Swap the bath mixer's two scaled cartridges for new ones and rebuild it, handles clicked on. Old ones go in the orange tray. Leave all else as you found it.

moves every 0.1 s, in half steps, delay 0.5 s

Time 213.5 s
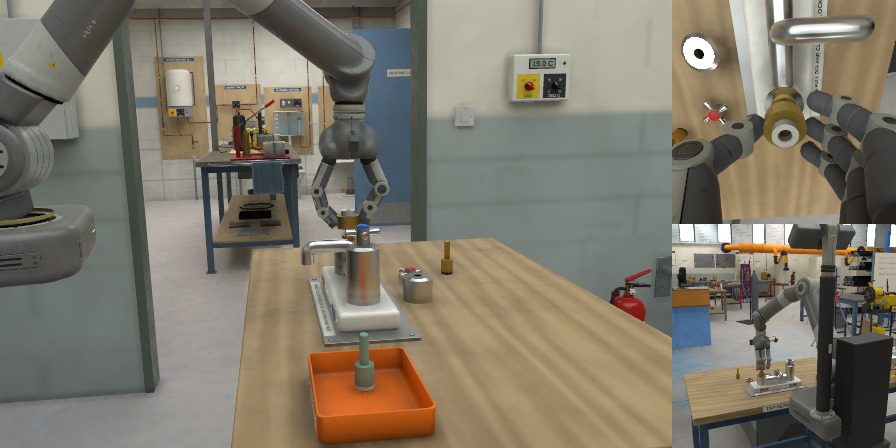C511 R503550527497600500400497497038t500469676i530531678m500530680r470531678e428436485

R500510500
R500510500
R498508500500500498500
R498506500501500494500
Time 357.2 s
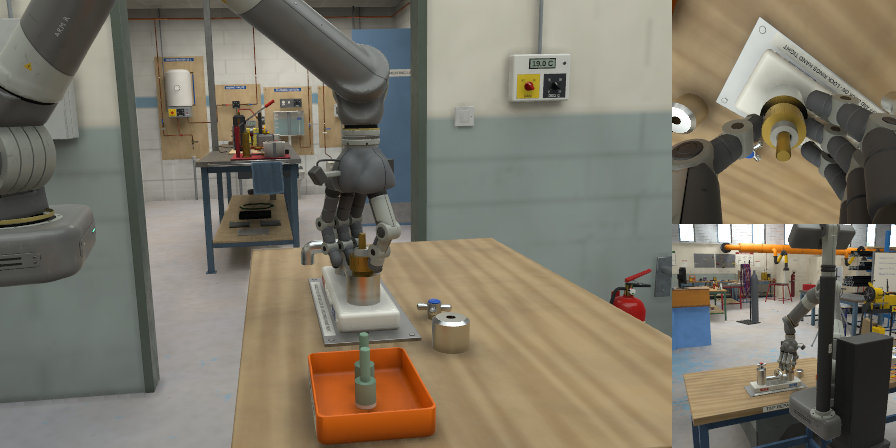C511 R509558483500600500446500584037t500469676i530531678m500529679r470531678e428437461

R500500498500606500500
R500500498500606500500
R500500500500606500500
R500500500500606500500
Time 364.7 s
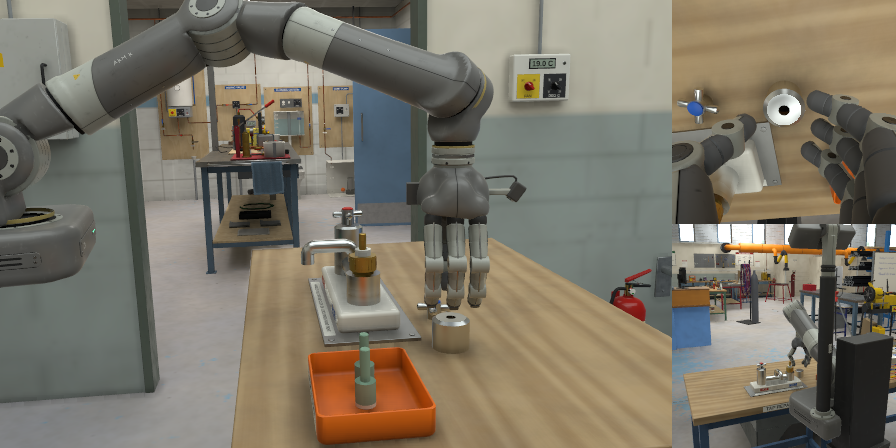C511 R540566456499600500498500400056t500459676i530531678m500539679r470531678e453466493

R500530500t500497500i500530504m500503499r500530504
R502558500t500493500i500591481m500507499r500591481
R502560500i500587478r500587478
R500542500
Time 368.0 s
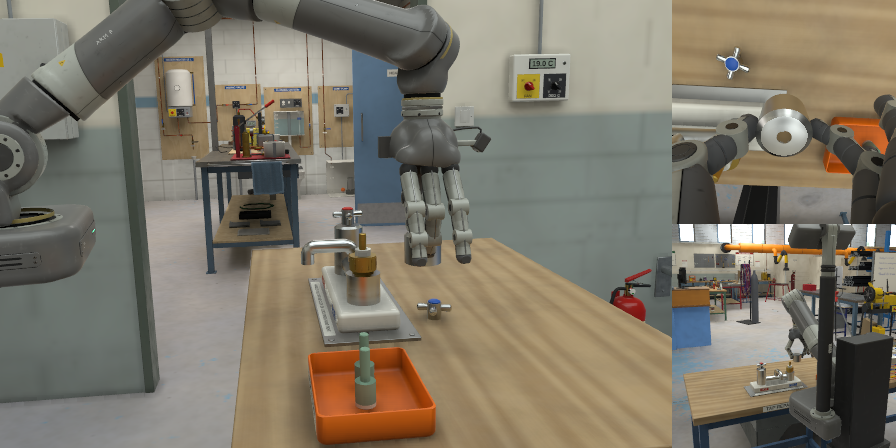C511 R529546466501600500515500401048t500463676i530596675m500534678r470596676e439450499

R479514517502490502500
R495504505500496502500
hold
R500500500
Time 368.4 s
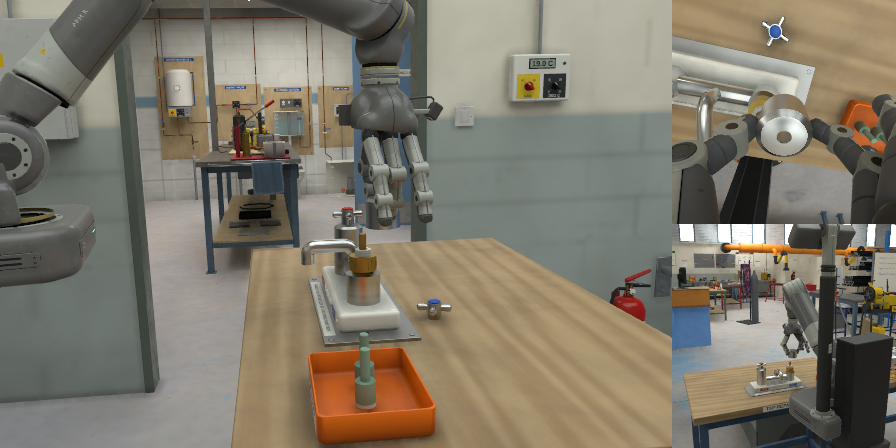C511 R515535478501600500530499405048t500463676i530595676m500534678r470595676e423437502

R500504498
R500524500
R498546502
R498554500
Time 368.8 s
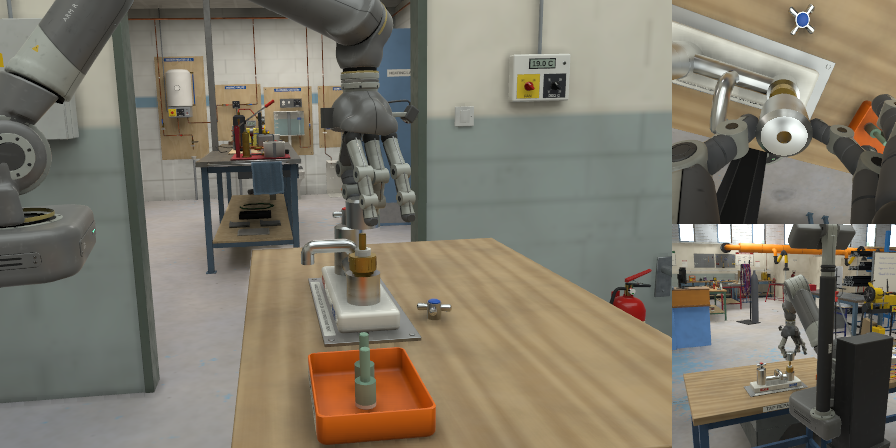C511 R509537483500600500538500408048t500463676i530595676m500534678r470595676e418434503

R500548500
R500532500
R498518500
R500514500
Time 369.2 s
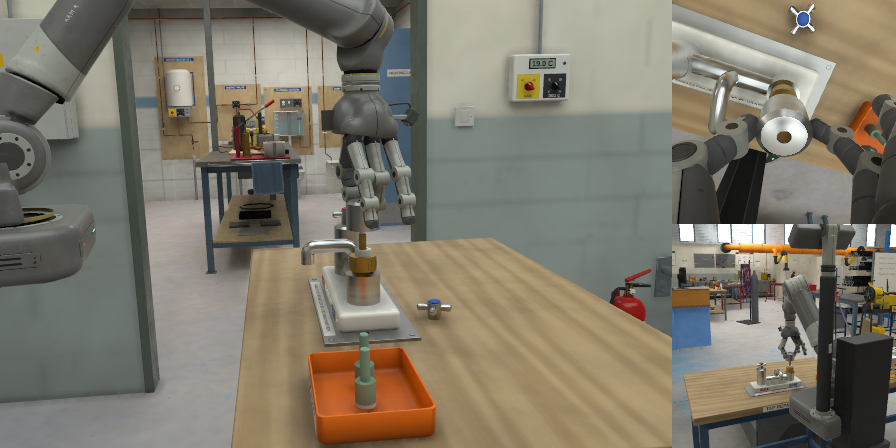C511 R509539483500600500539500408048t500463676i530595676m500534678r470595676e419435503

R500514500
R500518500
R500520500
R500518500
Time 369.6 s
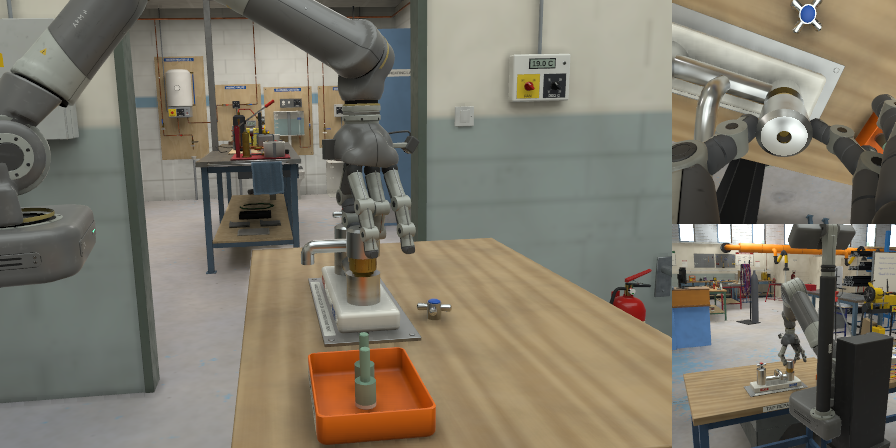C511 R509550483500600500539500408048t500463676i530595676m500534678r470595676e423438505

R500516500498500500500
R498508500
hold
R500502500
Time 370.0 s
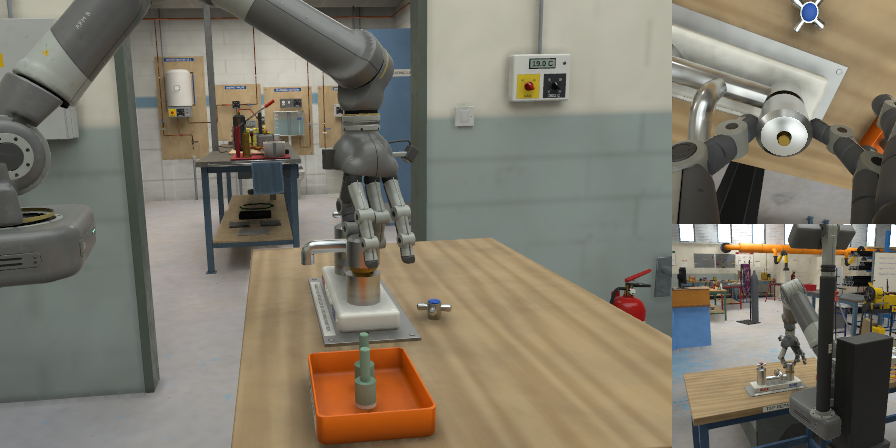C511 R509554483500600500539500408048t500463676i530595676m500534678r470595676e424439505

hold
R500502500t500511498m500482496
Rt500504499m500494499
Rt500499500m500501500
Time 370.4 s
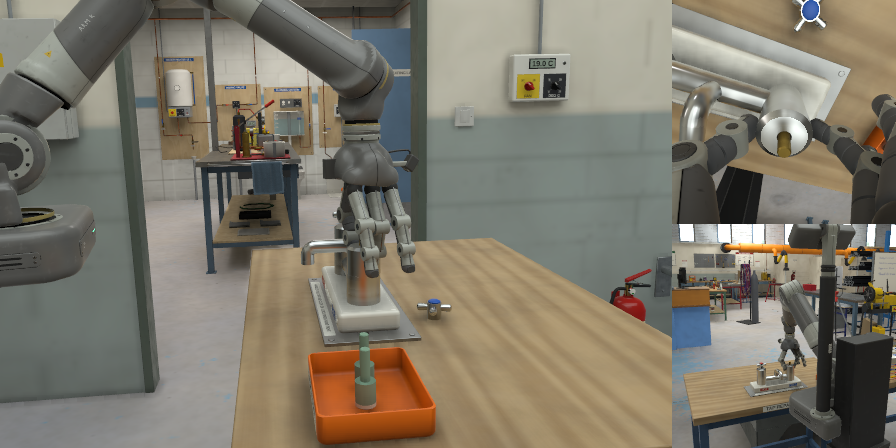C511 R509557483500600499539499408048t500464676i530595676m500535678r470595676e425440506

Rt500498500m500502500
Rt500497500m500503500
Rt500496500m500503500
R500494500t500492500i500514492m500507500r500514492
R500462500t500494500i500519489m500505500r500519489
R506434501i500520488r500522486e478482497
R532444505502494500500i500517488r500517488e504502499
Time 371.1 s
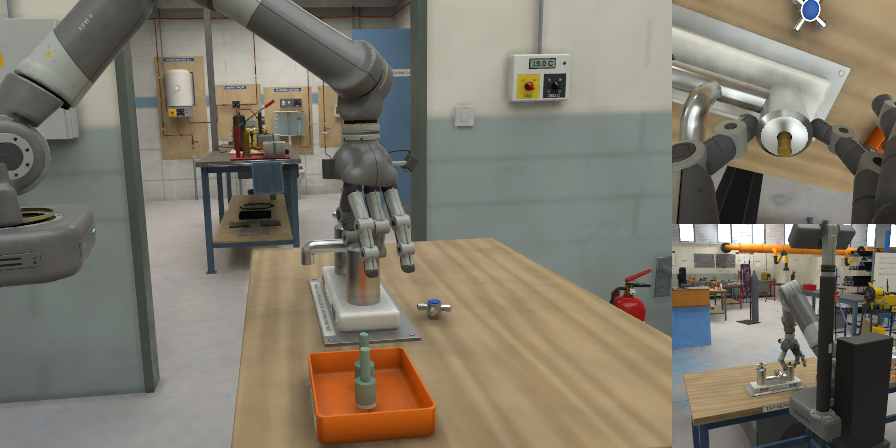C511 R509557483500600499539499408051t500462676i530595676m500537678r470595676e425440506

R563476510502490500500i500511491r500511492
R581520512500488502500i500508494r500507495
R583552513500488500500
R579570514502490500500i500502498r500501499
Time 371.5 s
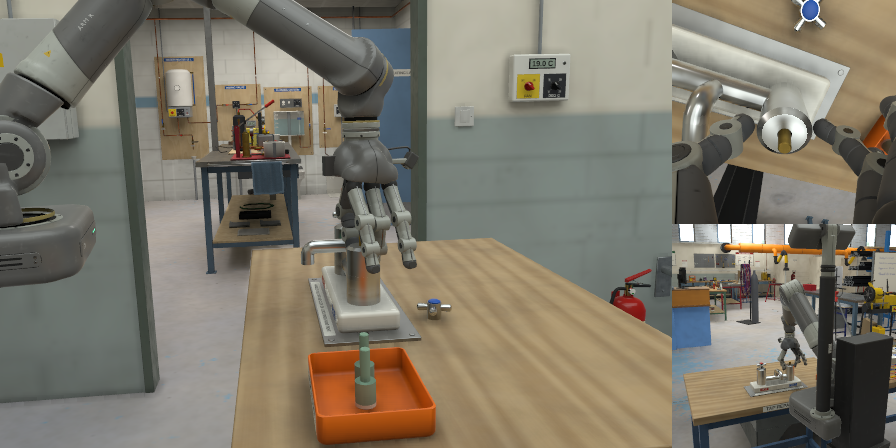C511 R509554483500600499539499408063t500456676i530605671m500542678r470606671e424439505

R571574511502490498500
R558568507500490498500i500501499r500502498
R540554506500492498500i500503497
R519532505i500503497
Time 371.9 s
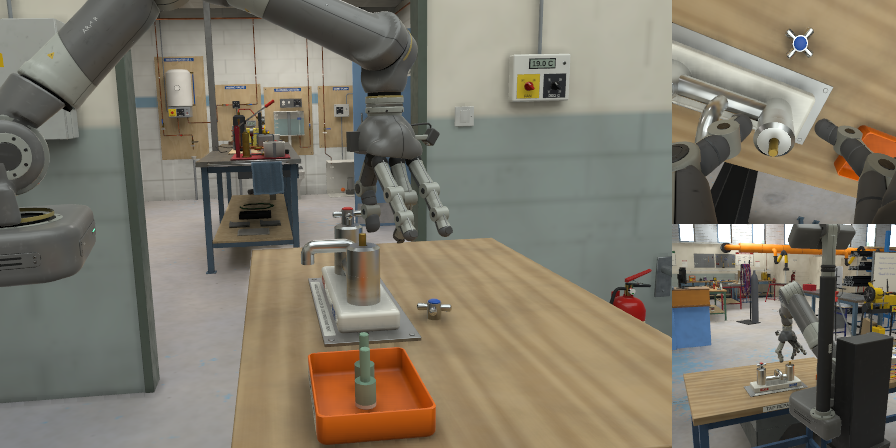C511 R521548485500600499544500410065t500455676i530622659m500543678r470624658e430444505

R506510501i500505496
hold
Ri500505496
R500506500t500504500m500496500r500502498
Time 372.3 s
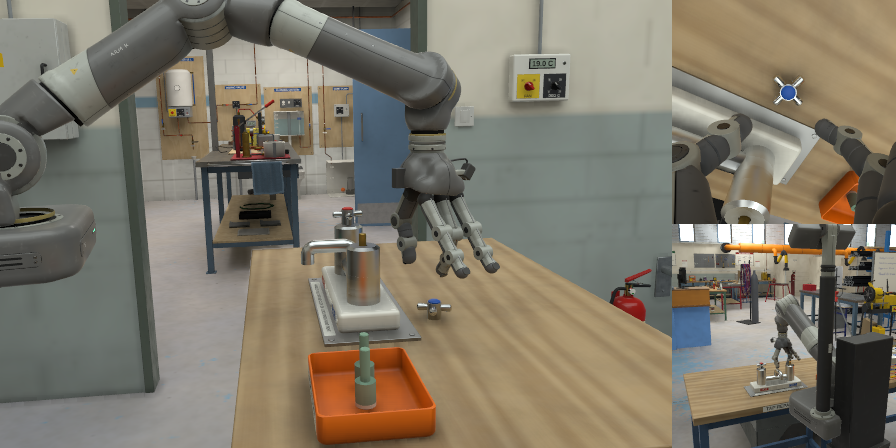C511 R536563487499600500551500414065t500455676i530620661m500543678r470623659e446460505

R502530500t500505500m500495500
R502556500m500495500
R500558500t500505500m500495500
R498542500t500505500m500496500
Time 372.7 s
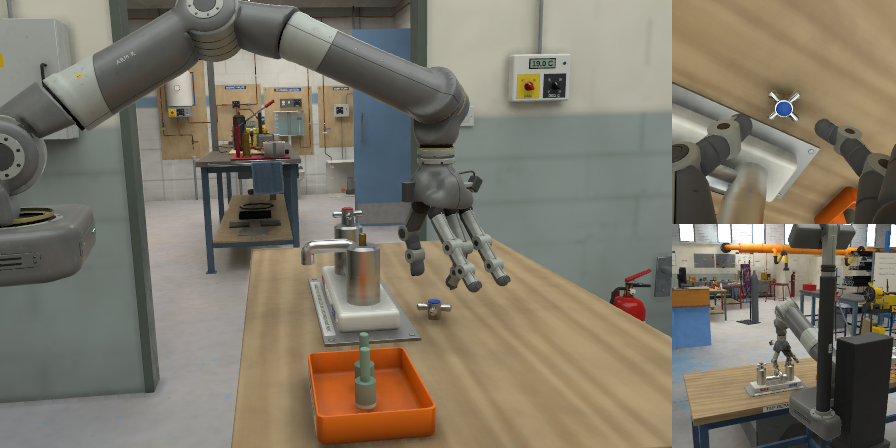C511 R539567488499600500553500415065t500455676i530622659m500543678r470623659e448463504

R498520500t500507499i500498502m500489498r500501499
Rt500502500i500499500m500498500r500503497
Rt500507499i500498501m500490498r500501499
Rt500499501i500501499m500504501r500505496
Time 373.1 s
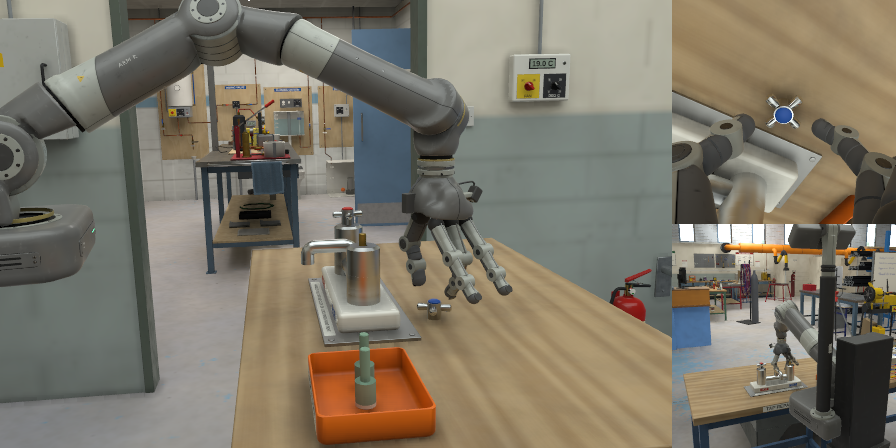C511 R539573488500600500553500415057t500458676i530625657m500539678r470622659e450466504

Ri500505496
Ri500505496r500503497
Rt500505500i500503497m500496500r500501499
Rm500495500
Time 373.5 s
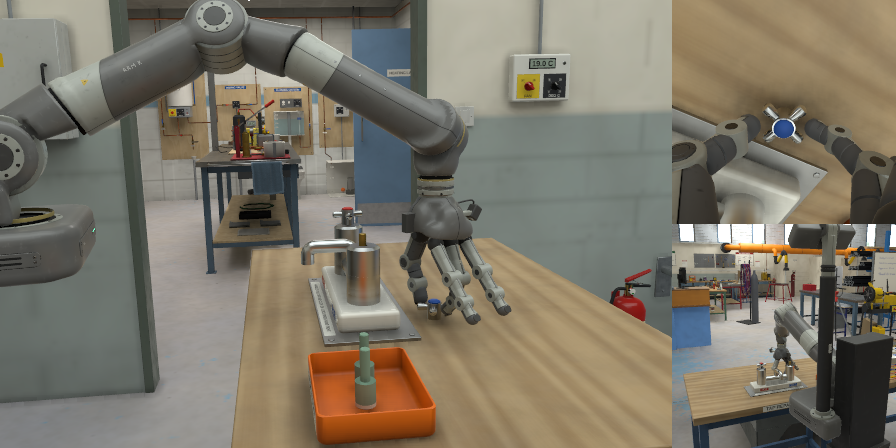C511 R539579488500600500553500415044t500464675i530624658m500531677r470621660e451468505

Rm500495500
Rt500505500m500495500
Rt500505500m500495500
Rt500505500m500495500
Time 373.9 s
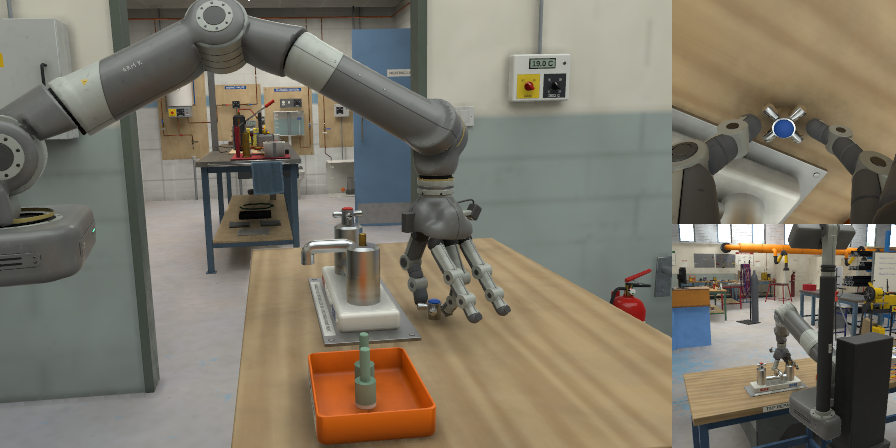C511 R539579488500600500553500415047t500464676i530624658m500534678r470625657e451468505

Rt500505500m500495500
Rt500505500m500495500
Rt500505500m500495500
Rt500505500m500495500
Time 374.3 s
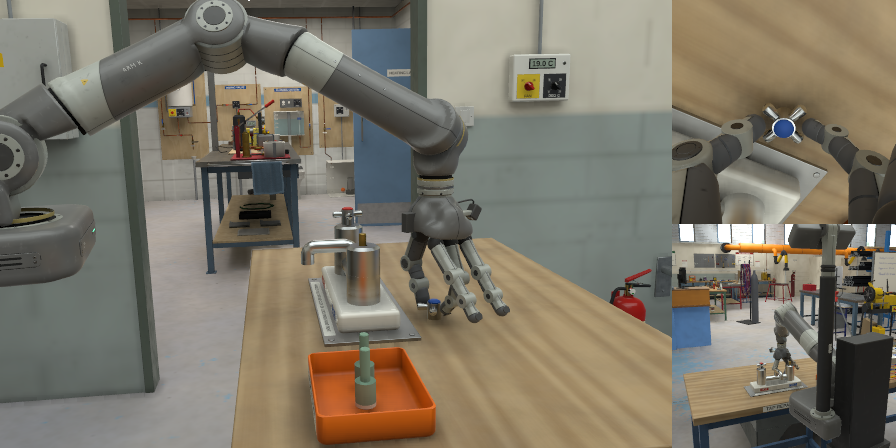C511 R539579488500600500553500415036t500469676i530621660m500529678r470625657e451468505

Rt500501500m500499500
Rt500512495i500501499m500482492r500496503
Rt500523489i500498502m500465482r500493506
Rt500532484i500494505m500454472r500493506
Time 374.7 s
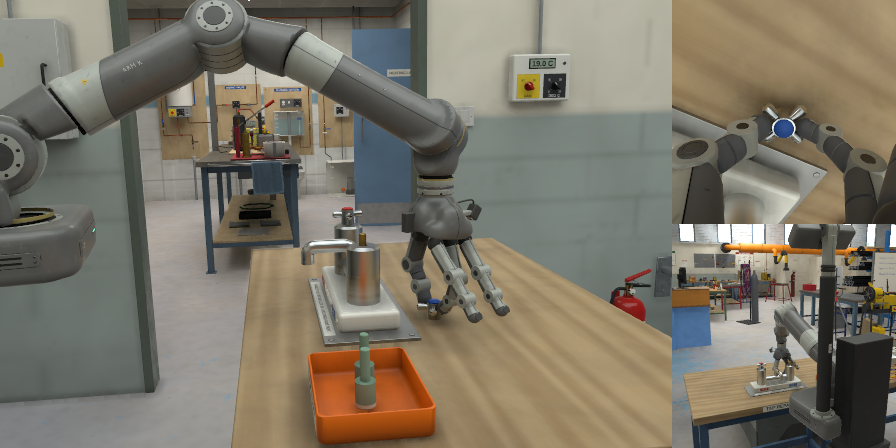C511 R539579488500600500553500415025t500475676i530621660m500522678r470625657e451468505

Rt500530485i500492506m500455473r500492506
Ri500492506r500492506
Ri500493505r500492506
Ri500493504r500492505
R500488500i500494504r500492505
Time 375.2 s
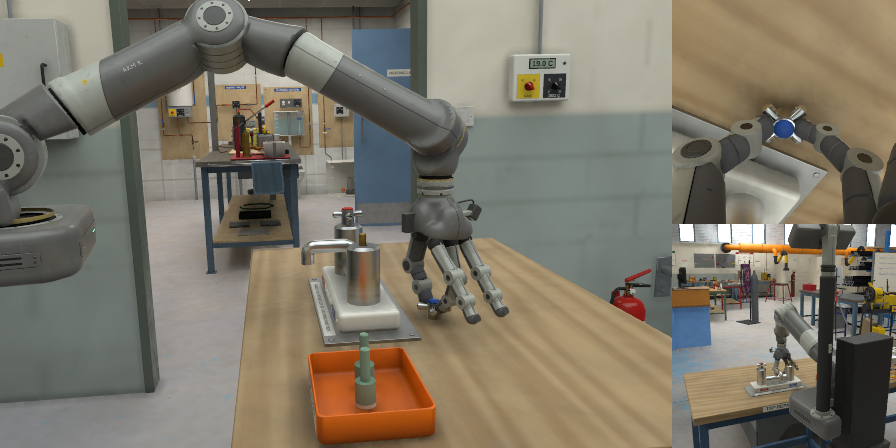C511 R539579488500600500553500415018t500479675i530619662m500519677r470620661e451468505

R500466500i500495503r500492505
R496438499500498500500i500494503r500492505
R488414498500494500500i500496502r500493504
R477402494500490500500i500496502r500496502
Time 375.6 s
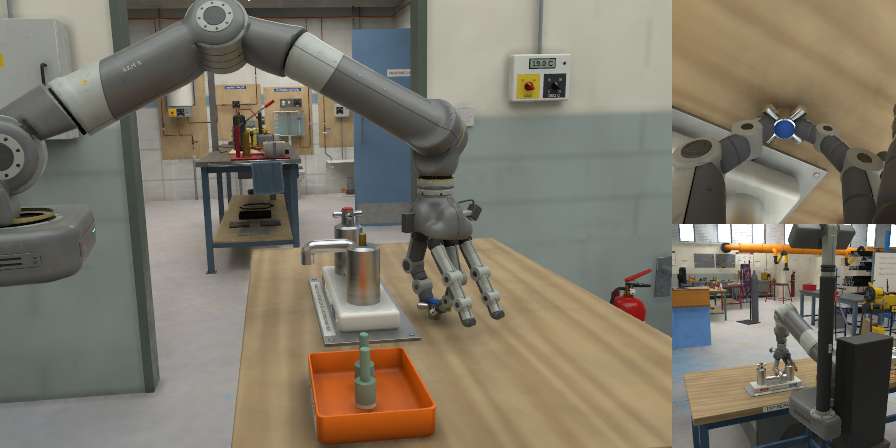C511 R539579488500600500553500415017t500479675i530611668m500519677r470611668e451468505

R464400495500488500500i500496502
R451406492500484502500r500498500
R439414491500482502500e438434495
R431422487500480502500i500497501r500497501
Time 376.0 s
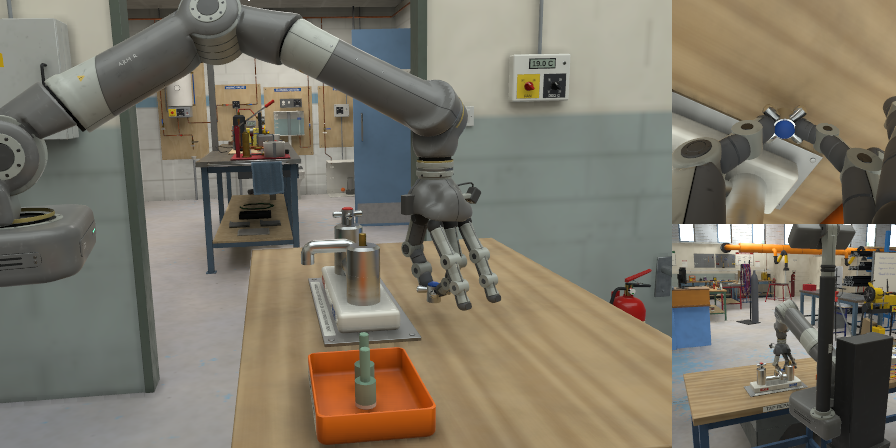C511 R538569488500600500554500416017t500479675i530603673m500519677r470602674e449465504

R423430488500478502500
R425442487500476502500
R433458488500476502500i500498501r500499501
R455476493499482504500
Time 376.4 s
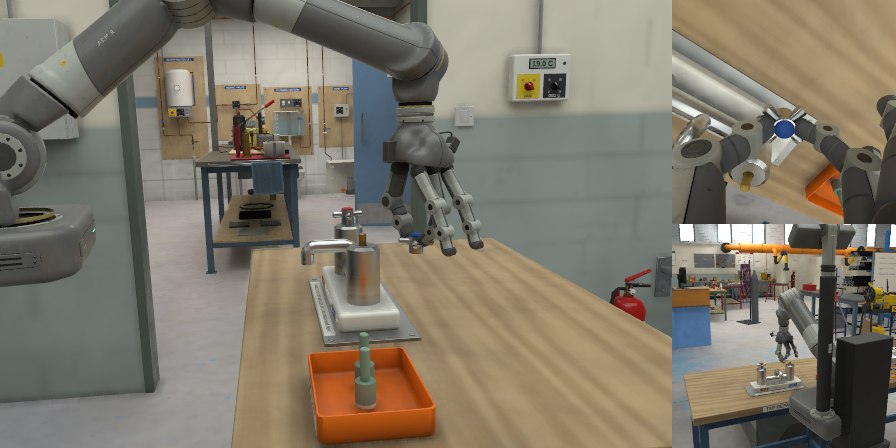C511 R529548486501600500563500422017t500479675i530599675m500519677r470597675e438450502

R480490499499492504500
R498500502500498502500
hold
hold
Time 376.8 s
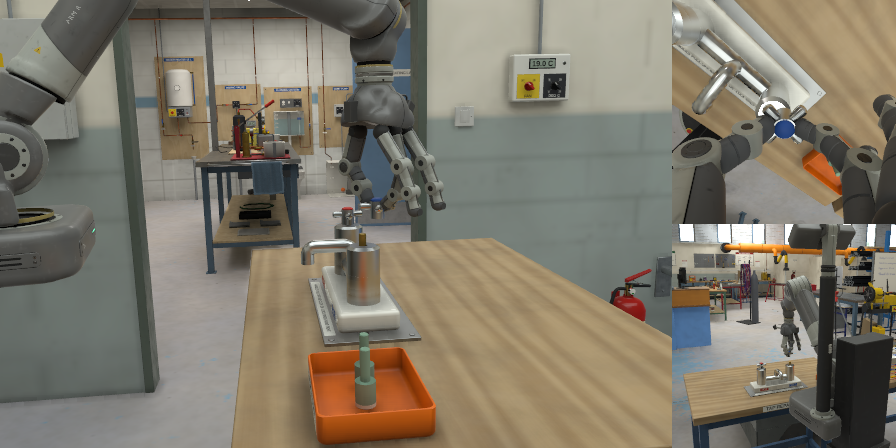C511 R513534483501600500575499434017t500479675i530596676m500519677r470595676e422435499

R500516500498500498500
R500534502495500495500
R498538502
R500530502498500498500
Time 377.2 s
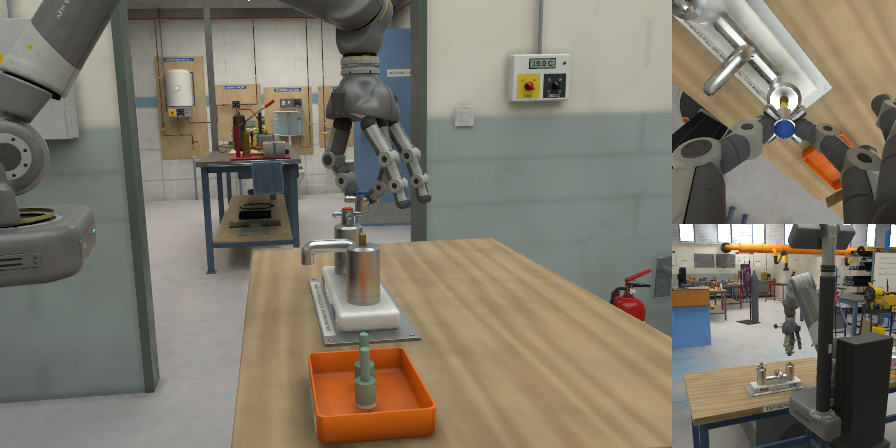C511 R509532483500600500579500438017t500479675i530595677m500519677r470595676e416431497

R500520498
R500514500
R500512500
R498512500
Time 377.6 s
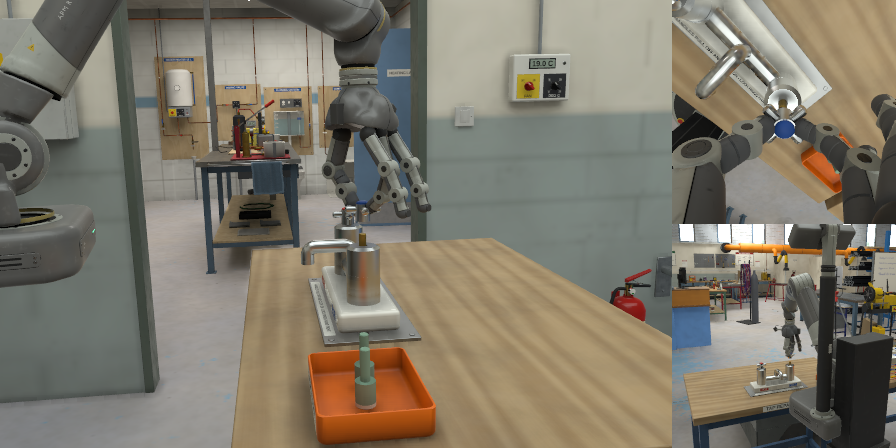C511 R509537483502600498579497439017t500479675i530595677m500519677r470595677e416432498

R500516500
R500516500
R500508500
R500502500
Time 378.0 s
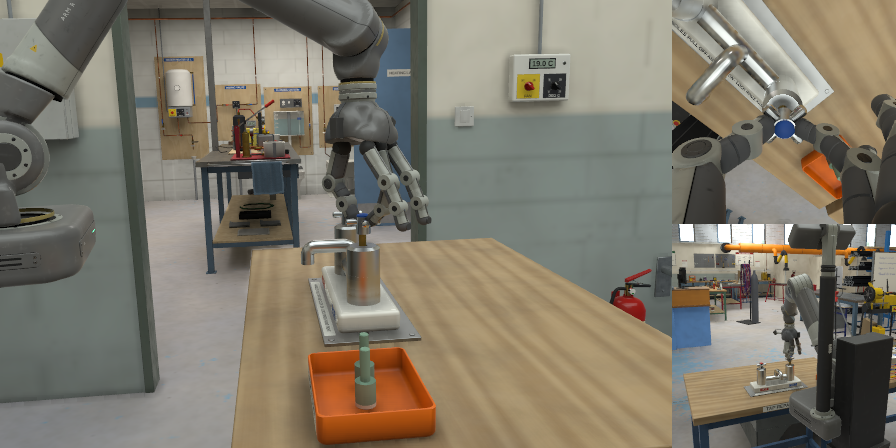C511 R509541483502600498579497439017t500479675i530594677m500519677r470595677e418432499

hold
hold
hold
hold
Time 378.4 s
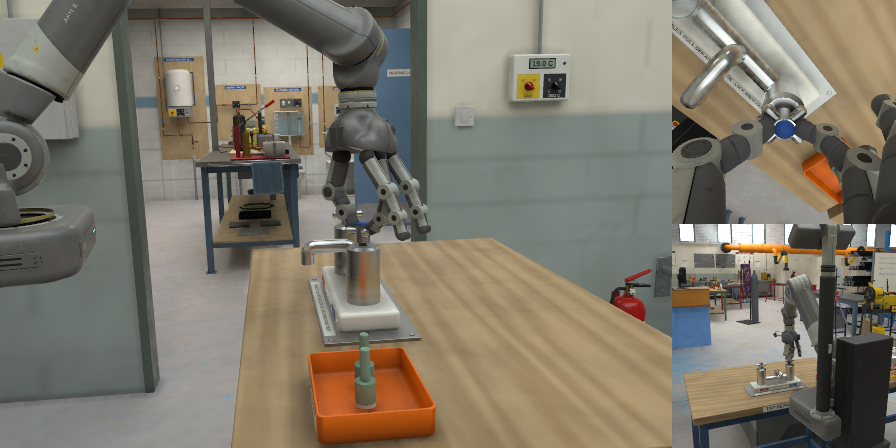C511 R509545483502600498579497438017t500479675i530594677m500519677r470595677e419433499

R502498500
hold
hold
R502506500
R502514500
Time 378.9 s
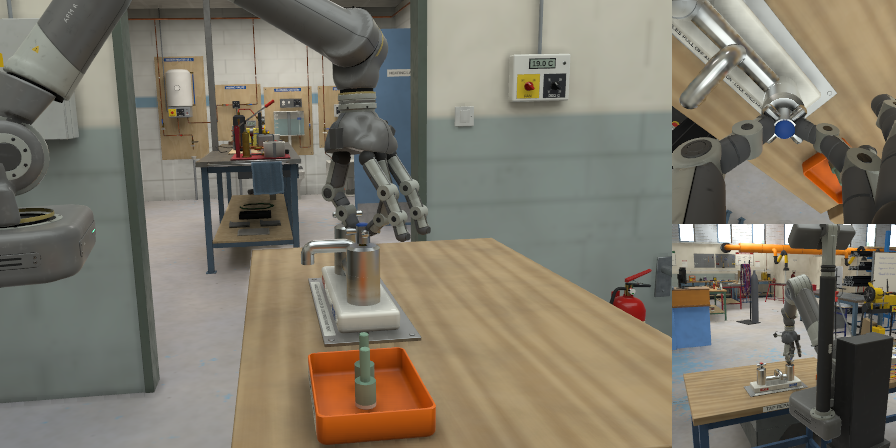C511 R509545483502600498579497438017t500479675i530594677m500519677r470595677e419433499

R502518500
R502524500
R502530500
R502532500
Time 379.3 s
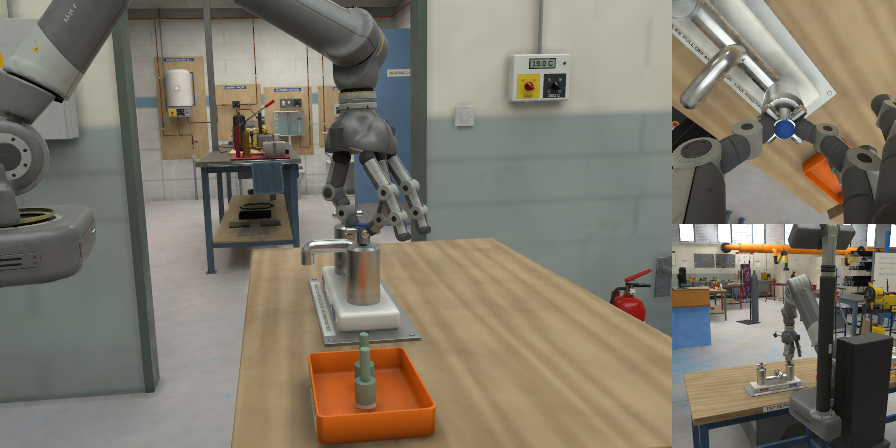C511 R509545483502600498579497438017t500479675i530594677m500519677r470595677e419433499

R502534500
hold
hold
R502518500
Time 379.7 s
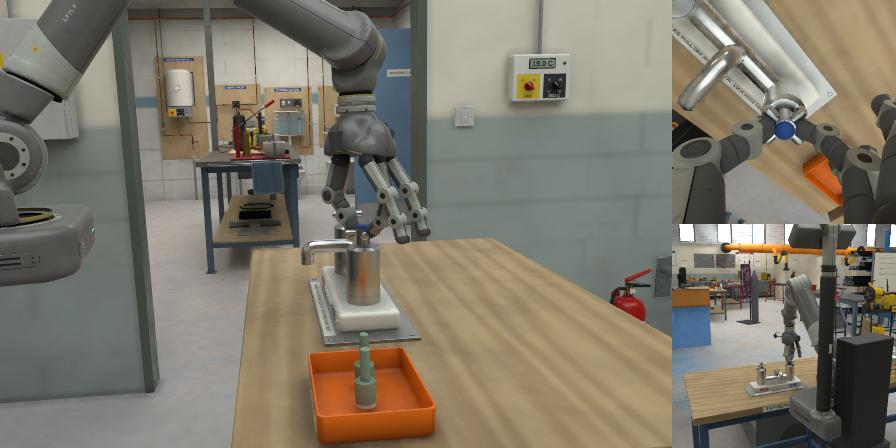C511 R509546483503600498579496438016t500480674i530594677m500519677r470595677e420434499

R502506500
R502500502
R502494502
R502494502
hold
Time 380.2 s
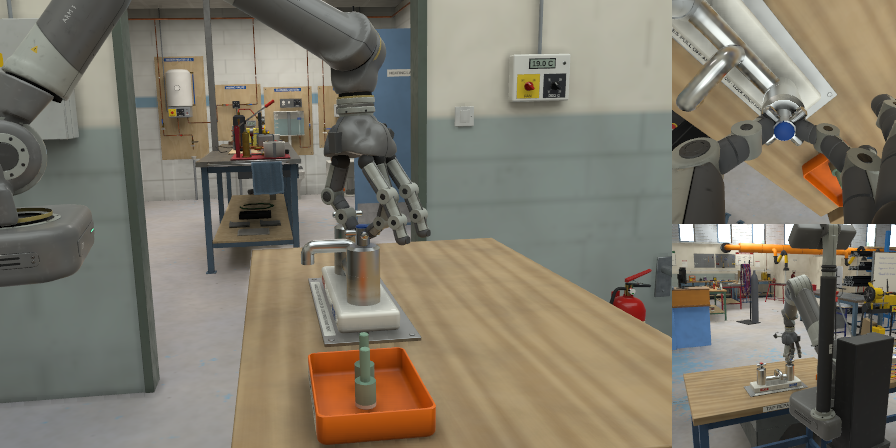C511 R509546483503600498579496438016t500479674i530594677m500519676r470595677e420434499

hold
R502496502t500516494m500476490
R502498502t500501500m500499500
Rt500499500m500501500
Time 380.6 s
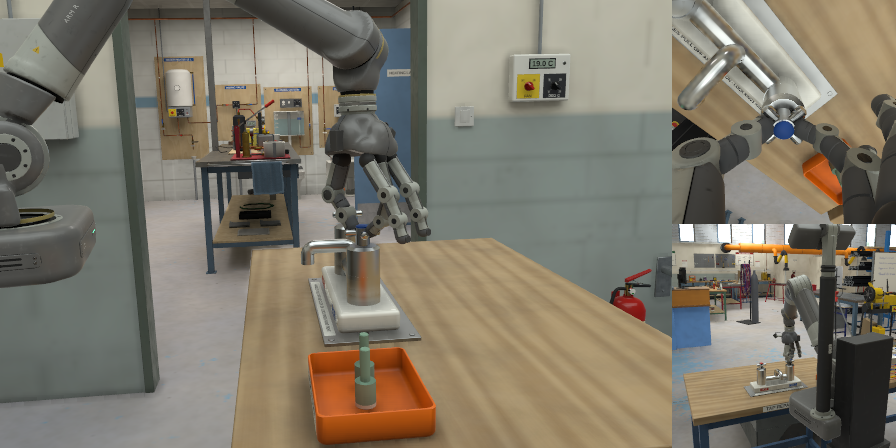C511 R509546483502600498579497438017t500479674i530594677m500519676r470595677e419434499

R502500502500498500500t500497500m500502500
Rt500497499m500503499
Rt500492500i500509496m500508500r500508496
R500500500t500481500i500517491m500520500r500517491
R498496500t500472500i500521487m500525501r500521487
R496470499t500475501i500519487m500524501r500519487
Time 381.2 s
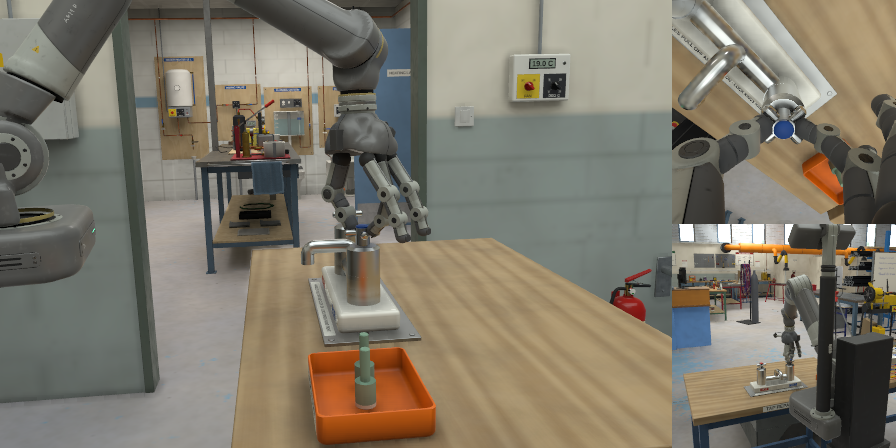C511 R509545483502600498579497439021t500476675i530594677m500521677r470595677e419434499

R492442499t500484501i500513490r500513489
R474430496502502500500i500509493r500509493
R457430493502502502500
R445432492502500502500i500505496r500505496
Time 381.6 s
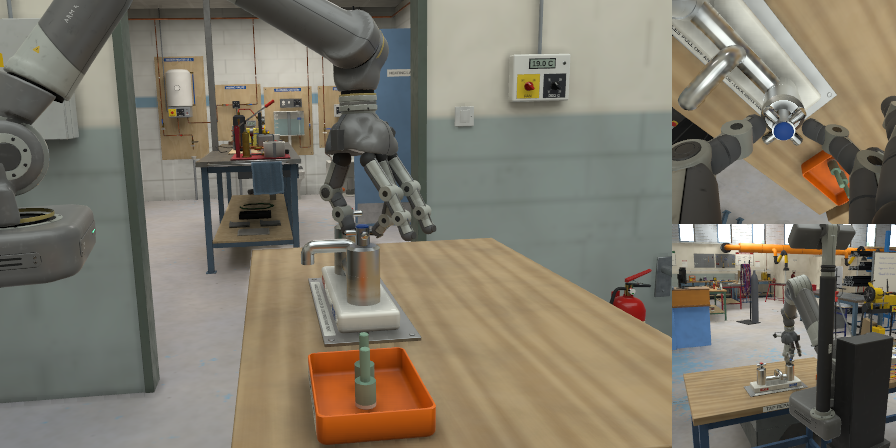C511 R509545483502600497579497439045t500465675i530606671m500533677r470607671e419434499

R438436493
R437440490501500504500i500502498
R439444491
R446456494501500504500
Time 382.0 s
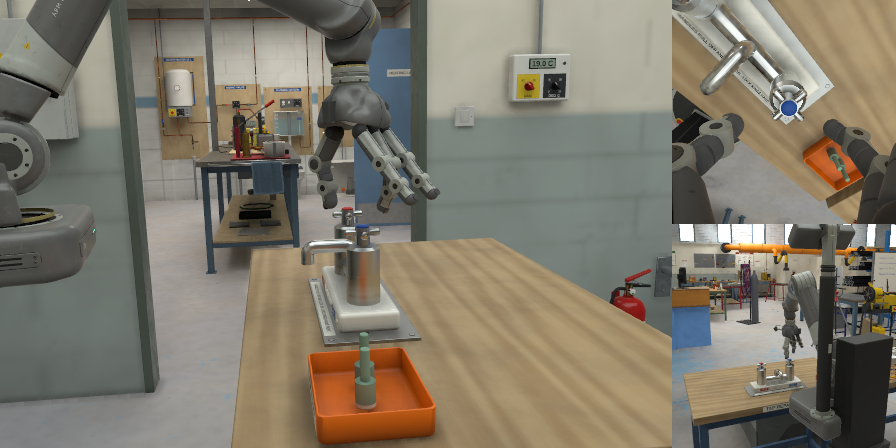C511 R505533483503600498579497438083t500446676i530621660m500552678r470620661e413429497

R458466496
R478482497
R494496499
hold
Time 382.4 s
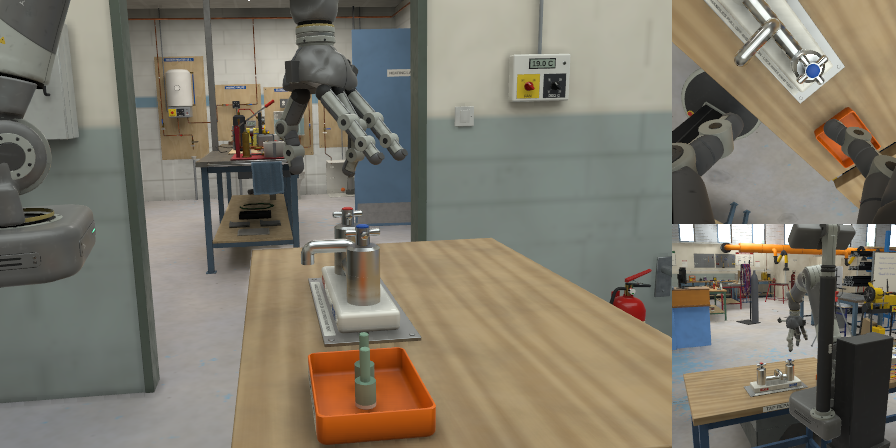C511 R492518481502600500579498438084t500445676i530625657m500553678r470624657e398422488

hold
hold
hold
hold
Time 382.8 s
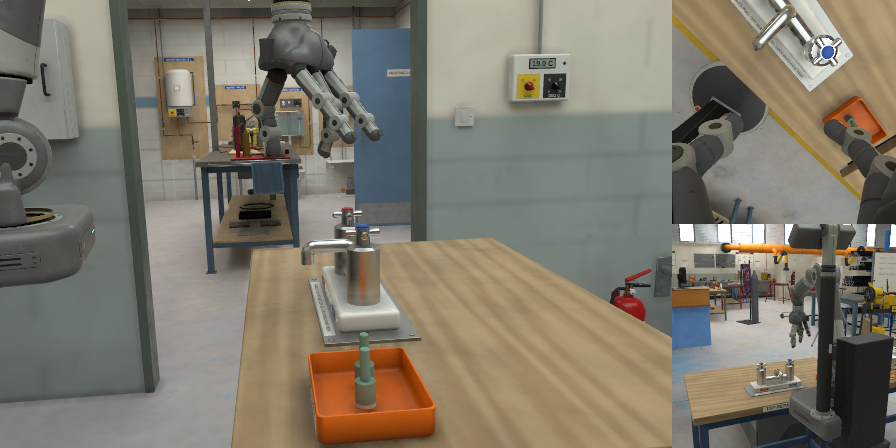C511 R484512480501600500579499438084t500445676i530625657m500553678r470625657e388419482

hold
hold
hold
hold
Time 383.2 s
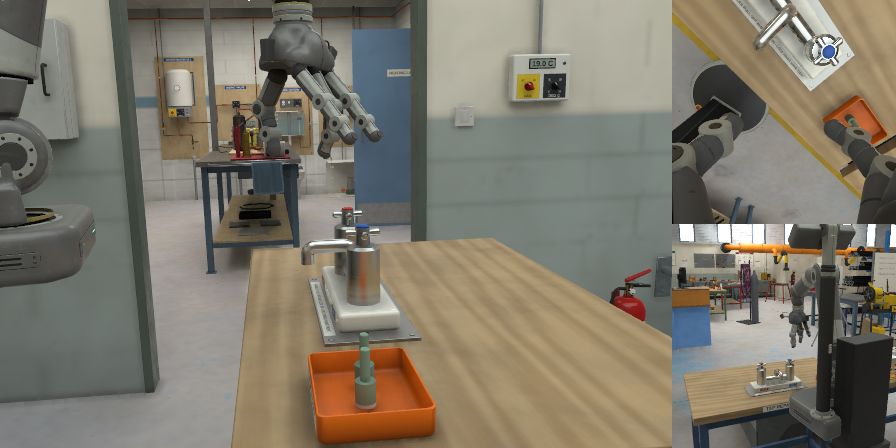C511 R484513480500600500579500438084t500445676i530625657m500553678r470625657e388419482

hold
hold
hold
hold
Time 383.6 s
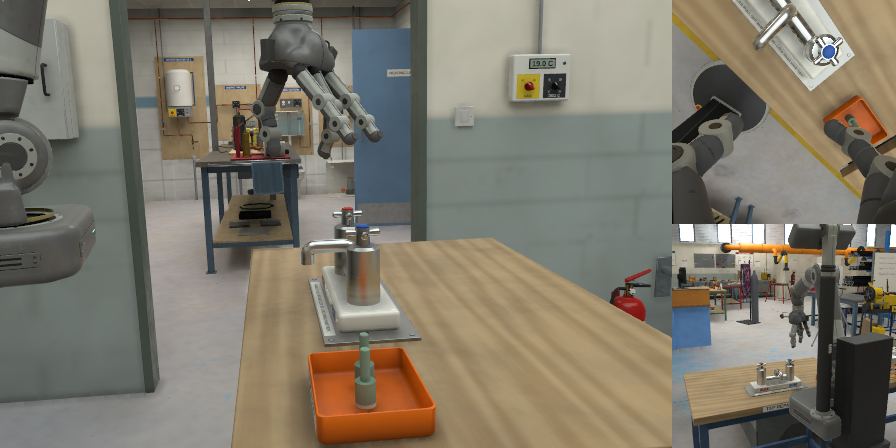C511 R484513480500600500579500438084t500445676i530625657m500553678r470625657e388419482

hold
hold
hold
hold
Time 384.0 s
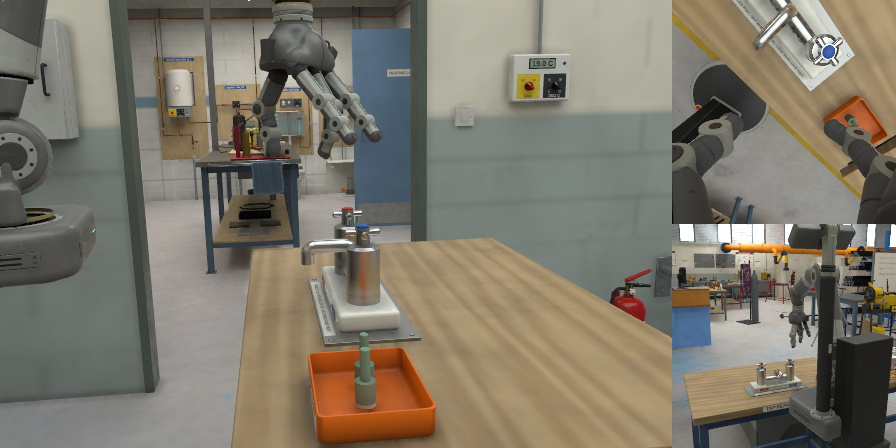C511 R484513480500600500579500438084t500445676i530625657m500553678r470625657e388419482

done
